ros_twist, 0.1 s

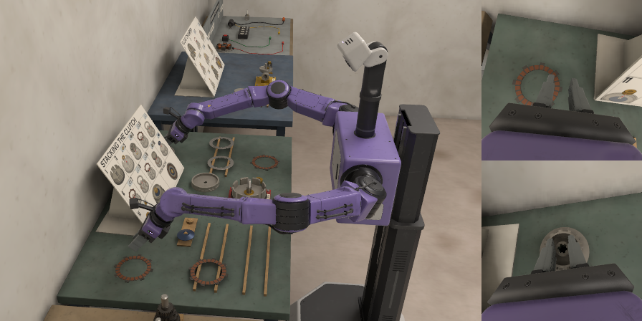R 801 -300 30, 71 4 -71, 5 -100 0, 27. L 735 329 60, 61 -5 -79, -8 -100 0, 30. Base. Camera 332 1481 1065, 7 -85 -52, -100 -8 1

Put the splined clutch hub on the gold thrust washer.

right_twist: {linear: {x: 0.000, y: 0.000, z: 0.000}, angular: {x: 0.00, y: 0.00, z: 0.00}}
right_gripper: {position: 0.016}
left_twist: {linear: {x: 0.000, y: 0.000, z: 0.000}, angular: {x: -0.01, y: 0.04, z: -0.02}}
left_gripper: {position: 0.030}
cmd_vel: {linear: {x: 0.000, y: 0.000}, angular: {z: 0.00}}
